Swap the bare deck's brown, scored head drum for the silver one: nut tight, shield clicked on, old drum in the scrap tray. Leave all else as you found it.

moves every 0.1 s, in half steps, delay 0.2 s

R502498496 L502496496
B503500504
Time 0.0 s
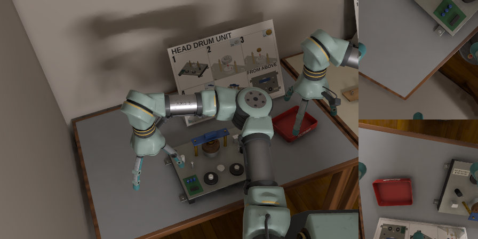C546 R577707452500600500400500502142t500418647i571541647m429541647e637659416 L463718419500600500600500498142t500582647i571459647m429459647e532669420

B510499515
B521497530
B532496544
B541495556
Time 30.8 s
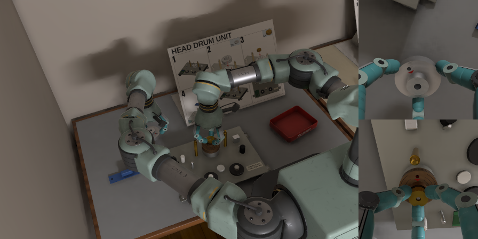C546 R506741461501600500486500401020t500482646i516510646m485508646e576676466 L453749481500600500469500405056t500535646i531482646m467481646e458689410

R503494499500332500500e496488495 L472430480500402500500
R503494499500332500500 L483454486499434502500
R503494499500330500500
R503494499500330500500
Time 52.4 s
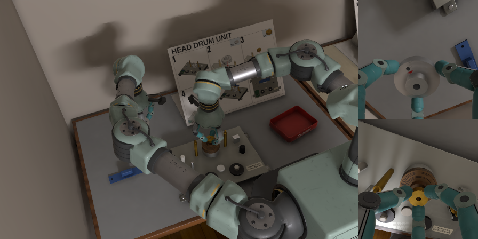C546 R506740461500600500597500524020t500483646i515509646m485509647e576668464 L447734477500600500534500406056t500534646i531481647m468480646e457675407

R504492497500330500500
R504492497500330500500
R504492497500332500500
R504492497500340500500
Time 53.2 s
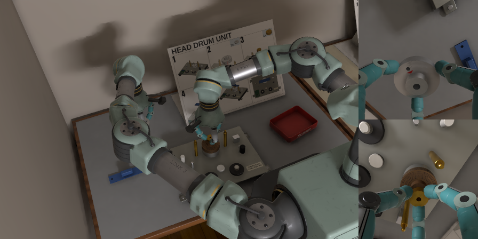C546 R506739461500600500469500595020t500483646i516508646m485510647e576665463 L447734477500600500534500406056t500534646i531481647m468480646e457675407

Rt500509496i488494493m512492494
hold
R504492497m512493494
R505472498i488493494
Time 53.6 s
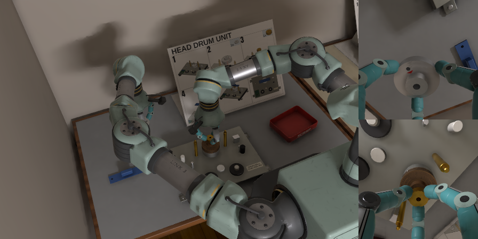C546 R506739461500600500461500592020t500483646i515509646m484509647e576664463 L447734477500600500534500406056t500534646i531481647m468480646e457676407

R513450498
R541440495e537468515
R577444492
R613460488
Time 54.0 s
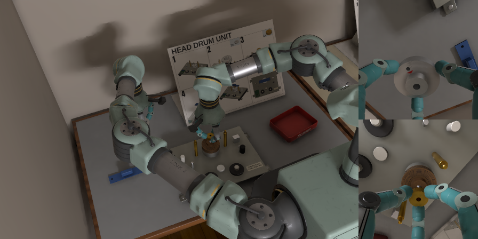C546 R507735461500600500461500592020t500483646i516509646m484510647e576663463 L447734477500600500534500406056t500534646i531481647m468480646e457676407

R639480486
R649496485t500510496i486492493m514492493
R653510485t500511495i484491492m516491492
R652522484t500513494i483490490m517490490
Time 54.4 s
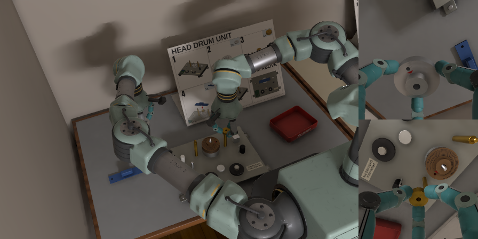C546 R522730460499600500461499592020t500483646i516509646m484510647e589657469 L447734477500600500534500406056t500534646i531481647m468480646e457675407

R652532484i483491491
R650538483
R647544484m517490491
R647546484t500509496i488494494m512493494
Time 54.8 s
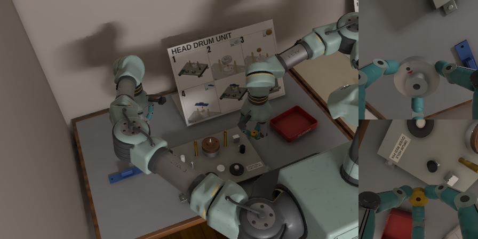C546 R545733458499600500461499592020t500483646i515509646m485509647e609656475 L447734477500600500534500406056t500534646i531481647m468480646e457675407

R647548484
R647548484
R643550484
R627560487
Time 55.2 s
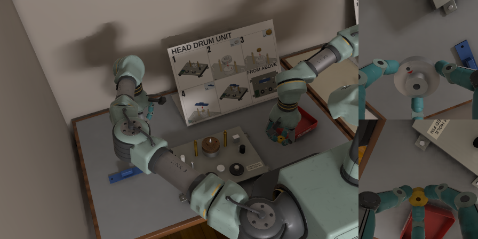C546 R567741456499600500461500592020t500482646i515509646m484509647e627659479 L447734477500600500534500406056t500534646i531481647m468480646e457675407

R604570488
R569576490
R538574493
R516560495
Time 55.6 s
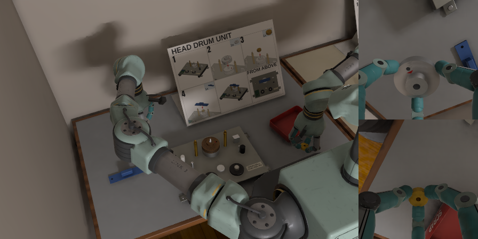C546 R585750454499600500461500592020t500482646i515509646m484509647e645665478 L448734477500600500534500406056t500534646i531481647m468480646e457675407

R505546498
hold
R501512498
hold
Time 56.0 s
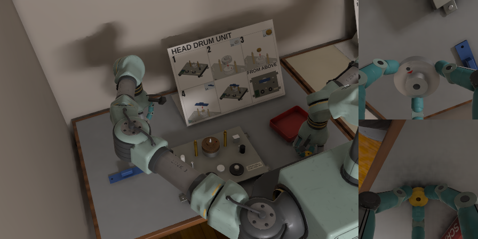C546 R589759454500600500461500592020t500482646i515509646m484509647e648672479 L447734477500600500534500406056t500534646i531481647m468480646e457676407

R501500498
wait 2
Rt500505498i494496497m506497497
R501498498500498500500t500501500i499500500m501500500
Rt500498500i501501500m499501500
R501494498t500497500i502501500m498501500
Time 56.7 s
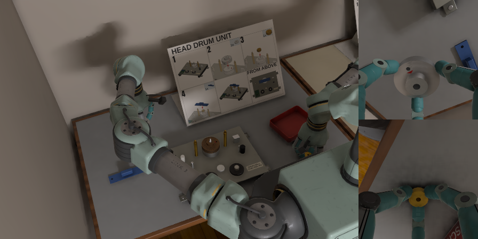C546 R589760454500600500461500592021t500482647i516509646m484510647e648674480 L447734477500600500534500406056t500534646i531481647m468480646e457676407

R501476498t500496500i503502500m497501500
R499452497t500493500i507504500m493504500
R489428499500502500500t500492500i507504500m493504500
R473416499
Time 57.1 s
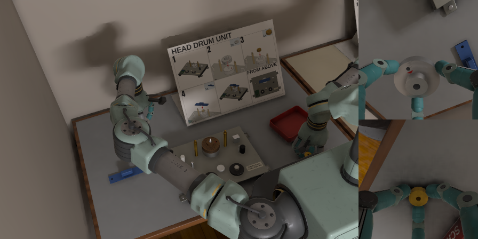C546 R589759454500600500460500592028t500478647i518511646m481511647e648673480 L447734477500600500534500406056t500534646i531481647m468480646e457676407

R441420504500502500500
R408428507500502500500
R382438509500502500500
R367444510500504500500
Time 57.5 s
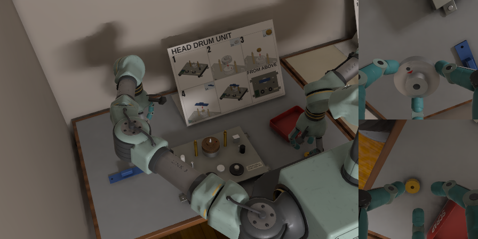C546 R584748454500600500461500592042t500471647i524514646m475515647e647666478 L448734477500600500534500406056t500534646i531481647m468480646e457675407

R361446509
R361446509
R361448509499502502500
R361450509499502502500
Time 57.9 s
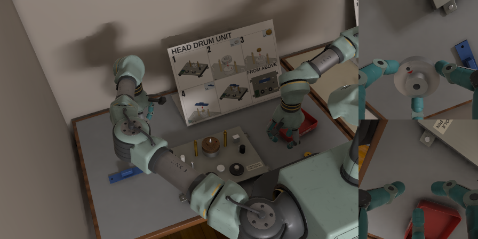C546 R564740456500600500462500593042t500471647i525514646m475515647e630660479 L447734477500600500534500406056t500534646i531481647m468480646e457676407

R360456511499504502500
R360462511
R358470510502504501500
R357478509
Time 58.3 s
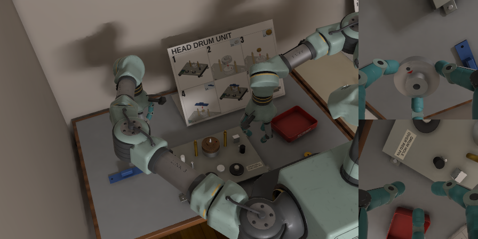C546 R543733458500600499464501593042t500471647i525514646m475515647e611656476 L447734477500600500534500406056t500534646i531481647m468480646e457675407

R358486510
R365492511501502503500
R386494509
R410496506501502503500
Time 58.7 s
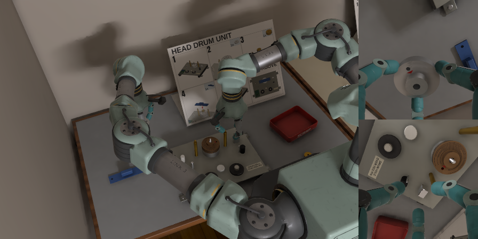C546 R521729460501600500465501594042t500471647i525514646m475515647e592656470 L447734477500600500534500406056t500534646i531481647m468480646e457675407

R446496503
R472496501
hold
hold
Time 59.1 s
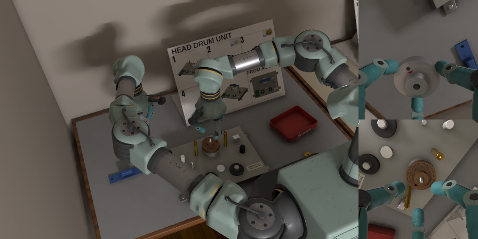C546 R507729461500600499466501594042t500471647i525514646m475515647e578659463 L447734477500600500534500406056t500534646i531481647m468480646e457675407

hold
hold
R503520499500502500500
R502544501
R502566501
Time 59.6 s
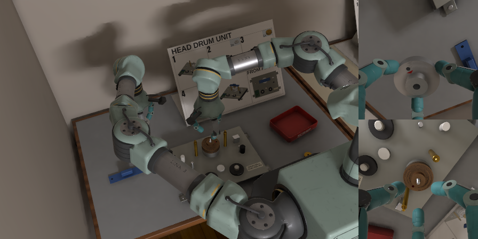C546 R506729461500600500466500594042t500471647i525514646m475515647e577659462 L447734477500600500534500406056t500534646i531481647m468480646e457675407

R502572501
R503564499
R504550497
R504532497
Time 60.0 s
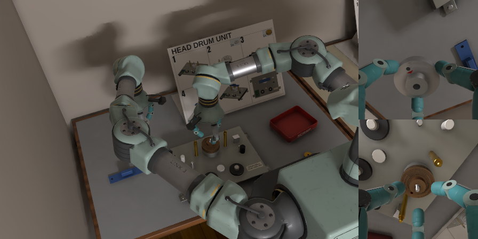C546 R506737461500600499467500594042t500471647i525514646m475515647e576664463 L447734477500600500534500406056t500534646i531481647m468480646e457675407

hold
hold
hold
Rm500500499
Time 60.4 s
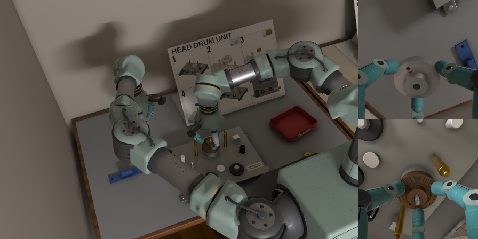C546 R506744461500600500467500594042t500471647i525514646m475515647e575668464 L447734477500600500534500406056t500534646i531481647m468480646e457675407

hold
Rt500505500i497498500m504497500
Ri496498500m504498500
Rt500505500i496498500m504498500
Rt500505500i496498500m504498500
Rt500505500i496498500m504498500
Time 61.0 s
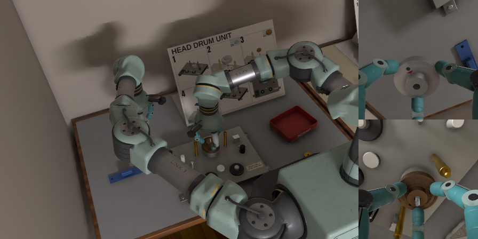C546 R506744461500600500467500594036t500475647i523513646m477513647e575668464 L447734477500600500534500406056t500534646i531481647m468480646e457675407

Rt500505500i496498500m504498500
Rt500500499i496497500m504497500
Ri496497500m501499500
R503498499t500499500i496497500m499500500
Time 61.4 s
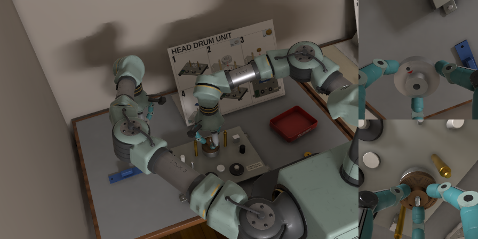C546 R506744461500600499467501594026t500479647i518511647m482511647e575668464 L447734477500600500534500406056t500534646i531481647m468480646e457675407

Rt500507498i495498497m506497497
R504494497t500512496i490495494m512494494
R504474497t500513495i487493493m515492493
R503446499t500509496i490494495m512493494
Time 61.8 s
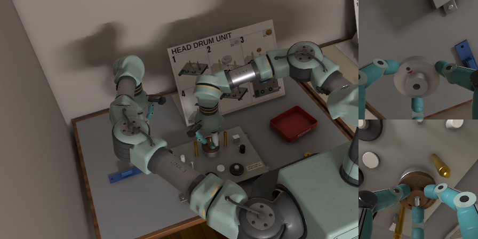C546 R506744461500600500467500594023t500480646i516509646m482510646e575668464 L447734477500600500534500406056t500534646i531481647m468480646e457675407

R504422500t500509496i489494495m512492494
R511408501t500511496i488493494m514491493 L507494495
R536412508t500512495i486493493m515490492 L531490489
R570424517t500513494i485493492m516490491 L560486482
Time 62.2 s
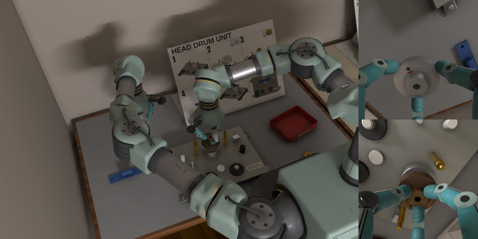C546 R506737461500600500467500594022t500481646i515508646m483510646e576665463 L447734477500600500534500406056t500534646i531481647m468480646e457675407

R608450527 L599480472500498500500
R636474535 L628476465
R652494539 L648476457t500490497i481509494m520508494
R657508541 L656478455
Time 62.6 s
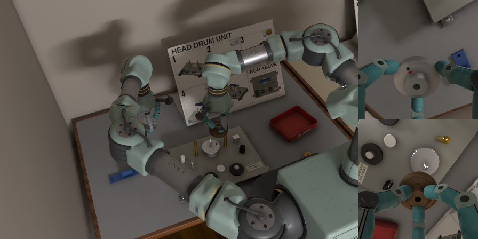C546 R516727464500600500467500594021t500481646i515508646m483510646e584656466 L456733475500600500534500406056t500534646i531481647m468480646e455674405

R657520541 L657484453
R657530541 L657488453
R655536541 L657494453
R654540540 L652498455
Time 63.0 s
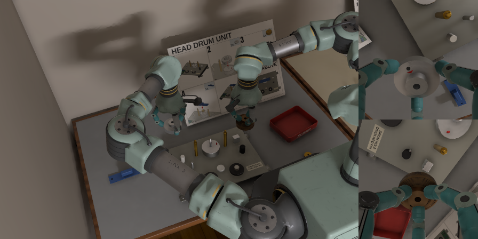C546 R539728471499600500467500594021t500481646i515508646m483510646e605654474 L478730469499600500534500406056t500534646i531481647m468479646e455668402

R652542539 L633500460
R644542537 L606500468
R623536530 L569498478501498498500i481507494
R594528523m515489491
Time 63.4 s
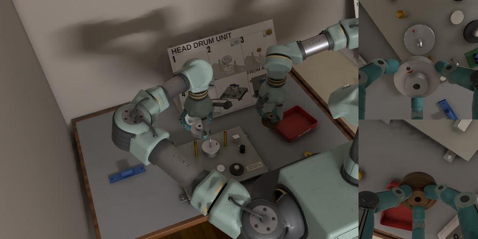C546 R561735477499600500467500594021t500481646i515508646m483510646e627657478 L500730463499600500535500406056t500534646i531481647m468479646e459664406

R559516513
hold
L499498497498500499500
Ri484494491
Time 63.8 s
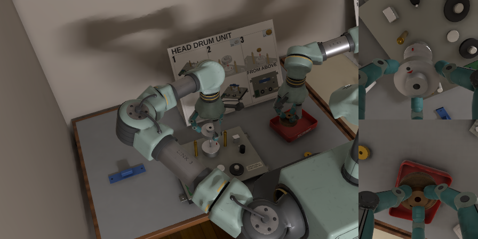C546 R576739481499600499467500594021t500481646i515508646m483510646e643660478 L507730461500600500535500406056t500534646i531481647m468479646e461662408

hold
hold
Ri486493492
Lm519509493
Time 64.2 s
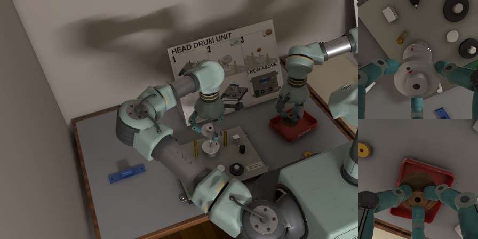C546 R576740481500600500467500594021t500481646i514509645m482510646e644660477 L507730461500600499535499406056t500534646i531481647m468479646e461662408

R499496497
R497496496 L498498499
hold
hold
hold
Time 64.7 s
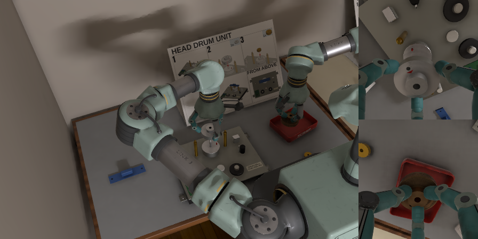C546 R576739481500600500467500594021t500481646i514509645m482510646e644660478 L507730461500600499535499406056t500534646i531481647m468479646e461662408

hold
R517506514 L500520496
R532518529 L500544496
R539540537 L501568494
R537558533 L502574496
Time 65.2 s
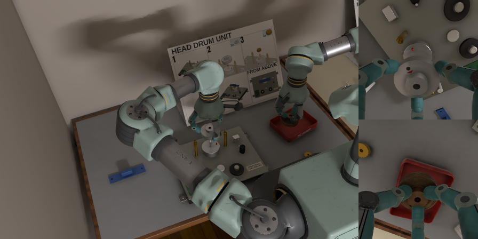C546 R577740482500600500467500594021t500481646i514509645m482510646e644660478 L506731461500600500535500406056t500534646i531481647m468479646e461662408

R524570520 L502566496i480506494m518510494
R513572509 L501552498
R506560501 L499538497
R504546497 L499530497
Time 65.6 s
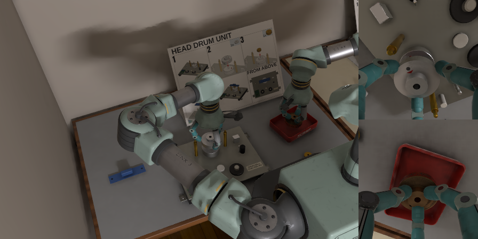C546 R582748487500600499467500594021t500481646i514509645m482510646e648665478 L507742461500600499535499406056t500534646i531481647m468480646e460669410

L499520497
R499512497
L501502498502500501500
hold
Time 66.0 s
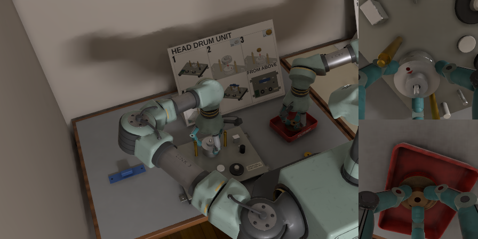C546 R582756487500600499467500594021t500481646i514509645m482510646e648670479 L506747461500600499535499406056t500534646i531480646m467480646e460673410

Li481508494m519508494
hold
Rt499509496i489495495m513492494 Lt500493498i486506496m515506496
Rt500503499i496498499m504497499 Lt500497499i495502499m505502499
Rt500499500i501500500m499500500 L499500497500498500500t500501500i501500500m499500500
R501498498t500498500i502501500m498501500 Lt500502500i502499500m498499500
R501494498t500497500i502502500m497502500 L499496497t500503500i503498500m498498500
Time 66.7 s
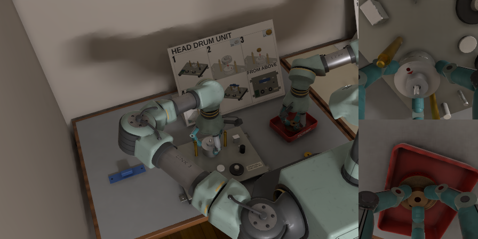C546 R582756487500600500467500594023t500481646i515509646m482510646e647671479 L507747461500600500535500406058t500534646i531480646m466480646e460673410

R502476492t500496500i503502500m496502500 L501474498t500504500i503498500m497498500
R502454483500498500500t500492500i507504500m493504500 L501450498t500509500i507496500m494497500
R509444455500494500500i507504500m495503500 L501426498500502500500t500508500i506498500m496499500
R515448422500490500500t500496500m497502500 L496416495500504500500
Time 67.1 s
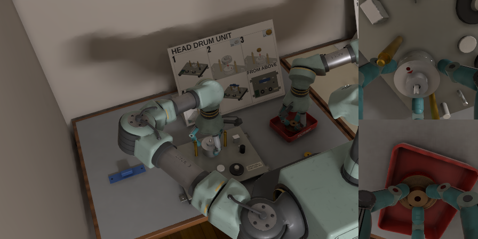C546 R582755487500600500467500594030t500476646i518511646m479512646e647670479 L506746461500600500536500407065t500539646i535479646m464478646e460673410

R519462392500486500500 L473416490500518500500m500500501
R523474374500482500500i502500500 L444424486500534500500m500500501
R523482369500482500500 L407446479500554500500e453510443
R522486375500482500500 L378470473500570500500
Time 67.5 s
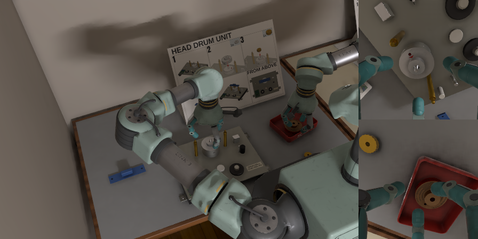C546 R584748476500600500462500592042t500471646i524514646m475514646e650665477 L505735460500600500532500405075t500545646i540477646m460477646e460666408

R518490394500486500500 L360490470500582500500
R514492419498488499500 L352500466500586500500
R510494448 L350510467499588502500
L350516467499588502500
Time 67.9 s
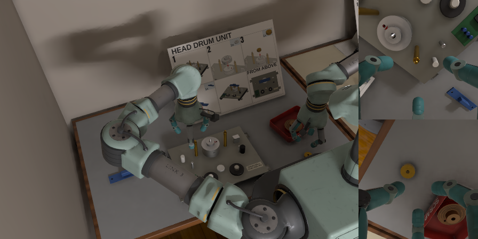C546 R587746458499600500454499589042t500471646i525514646m475514646e651664477 L488730457500600500498500400075t500546646i540477646m460477647e452668398

L352528468499588502500
L354534467499588502500
L355542465499588502500
L357544466501586503500
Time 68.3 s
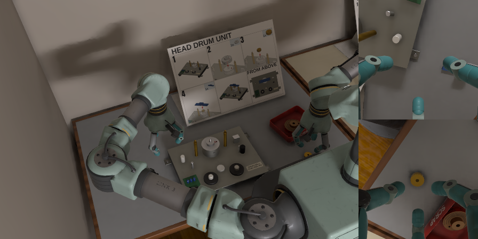C546 R588746454500600500452500588042t500471646i525514646m475514646e651663477 L465733452501600500454500411075t500546646i540477646m460477647e444676386

L360546468502584501500
L367544469502580501500
L389536474500568500500
L416528480499552502500
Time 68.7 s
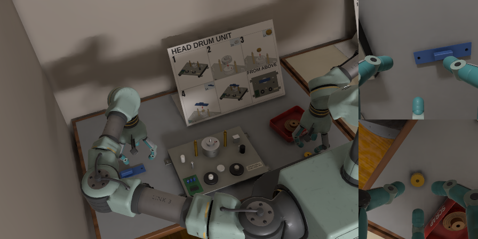C546 R588746454500600499452501588042t500471646i525514646m475514646e651663477 L443740448501600500420500440075t500546646i540477646m460477647e441685378

L450516487501532503500
L475506491
hold
L499496497
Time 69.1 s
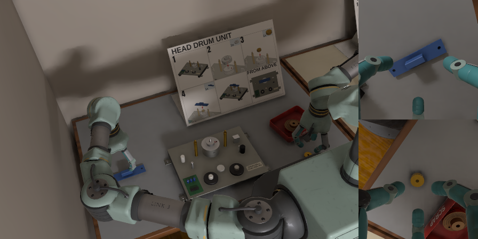C546 R588746454500600499452501588042t500471646i525514646m475514646e651664477 L430744445500600500407500463075t500546646i540477646m460477647e440690375

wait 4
R503500499 L504496500
hold
hold
L504496500
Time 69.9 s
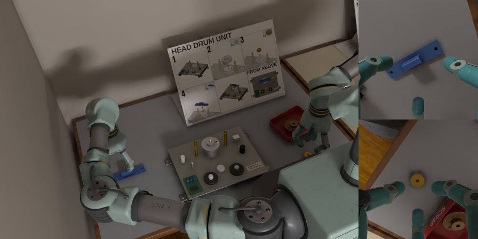C546 R588746454500600499452501588042t500471646i525514646m475514646e651664477 L429744444500600500407500464075t500546646i540477646m460477647e440691374

hold
R504498497
hold
R504500497502496501500t500503500i497499500m503499500 L503498499t500496500i496502500m504502500
R503516499502474501500t500503499i496498499m504498499 L504506500t500488500i490506500m511506500
R503534499500452500500t500502500i498499500m502499500 L504516500i490506500
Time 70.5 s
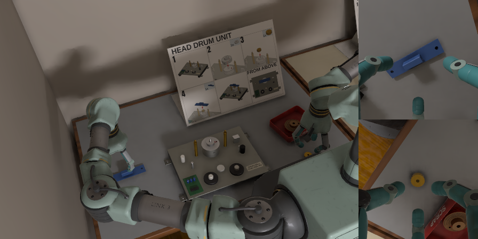C546 R588746454500600499452501588042t500471646i525514646m475514646e651664477 L430744445500600500407500465075t500545646i540477646m460477647e440691375

R504558497500448500500t500503499i496498499m504498499 L504528500t500499500i498501500m502501499
R503572499500460500500t500508497i491495496m509494496 L504536500t500495499i492504498m508505498
R504570497t500502500i498499500m502498500 L503540499t500499500i499501500m502501500
R503556499t500497502i503502502m497502502 L503540499t500493499i493504498m508505498
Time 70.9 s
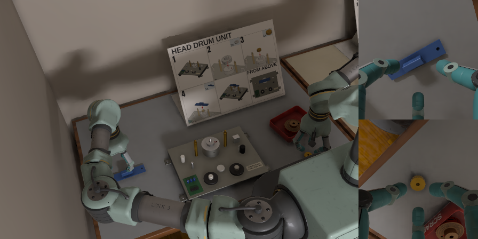C546 R589751454500600500435500576033t500475646i521512646m479512646e650665478 L430747445500600500407500464057t500537646i532482647m469482646e440692375

R504534497t500495502 L503538499t500498501i499501501m500500501
L503532499500500500500t500497499i496502499m504502499
R503506499 L504526497t500493498i490506497m509505497
L503520499t500501501i501499501m498499501
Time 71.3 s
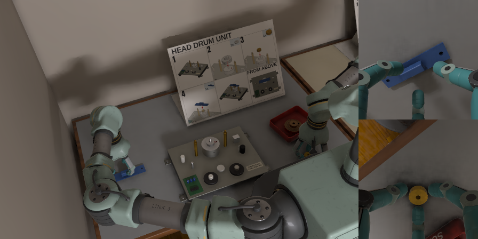C546 R589760454500600500431500572035t500474647i521512646m478513647e648672479 L430754445500600500407500464045t500531646i527484646m474485646e440695375

L503518499i504498502
L501516498t500504501
hold
hold
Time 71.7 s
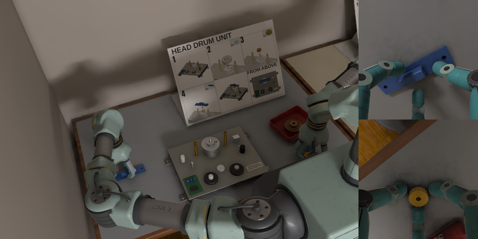C546 R589760454500600500431500572036t500474646i522513647m478513647e647672479 L430758445500600500407500465045t500531647i526485646m474485646e440697375

hold
hold
Rt500504500i496498500m504497500 Lt500497501i496502500m504502500
Rt500505500i496497500m505497500 Lt500489501i489506500m511506500
Ri495497500m505497500 Lt500488500i489506500m511506500
